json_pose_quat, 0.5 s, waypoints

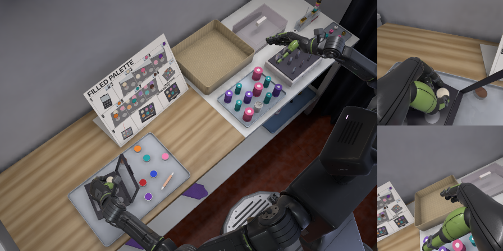R 505 -305 295, 41 75 -52, 86 -51 -7, 96, tips 15 -12 123, 21 106 124, 4 106 125, -13 107 122, -28 104 102. L 606 482 47, 33 -54 -77, -85 -53 0, 11, tips 15 -28 124, 15 -65 125, 7 -44 74, -10 -40 66, -21 -39 60. Base. Camera 72 558 1378, 33 -32 -89, -67 -74 1
{"right": {"position": [0.505, -0.305, 0.295], "rotation": [0.266, -0.766, -0.416, -0.411], "gripper": 0.096, "thumb": [0.015, -0.012, 0.123], "index": [0.021, 0.106, 0.124], "middle": [0.004, 0.106, 0.125], "ring": [-0.013, 0.107, 0.122], "little": [-0.028, 0.104, 0.102]}, "left": {"position": [0.606, 0.482, 0.047], "rotation": [0.163, 0.823, -0.457, 0.294], "gripper": 0.011, "thumb": [0.015, -0.028, 0.124], "index": [0.015, -0.065, 0.125], "middle": [0.007, -0.044, 0.074], "ring": [-0.010, -0.040, 0.066], "little": [-0.021, -0.039, 0.060]}, "base": [0.000, 0.000, 0.000]}

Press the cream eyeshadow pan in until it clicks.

{"right": {"position": [0.504, -0.305, 0.295]}, "left": {"position": [0.606, 0.483, 0.043], "gripper": 0.003, "thumb": [0.015, -0.032, 0.124], "index": [0.016, -0.056, 0.125]}, "base": [0.000, -0.001, 0.000]}
